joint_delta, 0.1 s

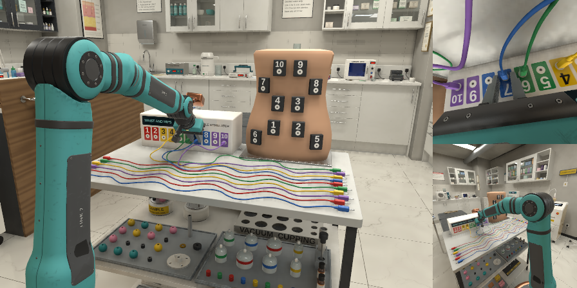R joints 23 5 106 0 23 0, 780 -311 62, 65 -28 -71, 40 92 0, 24. Camera -531 -265 411, 96 -10 -27, -10 -100 0

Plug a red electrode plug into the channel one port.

R501486500507512492500
